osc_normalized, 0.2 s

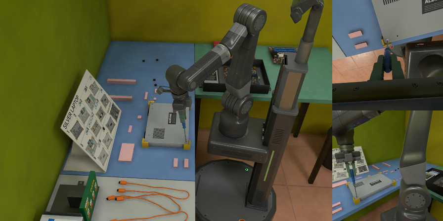R 281 228 173, -15 0 -99, 0 -100 0, 13. Base. Camera 95 1314 1151, 18 -74 -65, -97 -24 0

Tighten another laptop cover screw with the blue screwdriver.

[0.008, 0.009, -0.002, 0.000, 0.000, 0.000, 0.92, 0.000, 0.000, 0.000]
